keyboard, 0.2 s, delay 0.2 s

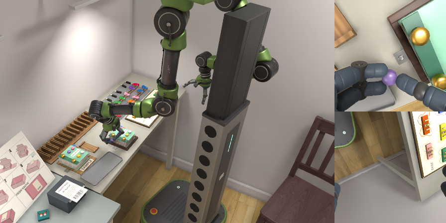R 241 990 1548, -32 91 26, -71 -41 57, 126, tips 0 -75 146, 12 74 147, -12 74 147. L -203 1119 1231, -1 100 0, 87 1 49, 9, tips 0 15 129, 12 -11 131, -12 -11 131. Base. Camera 1179, 5 59 81, 100 -8 0

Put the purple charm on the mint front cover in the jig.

L> d4 r3 w20 e8 x3
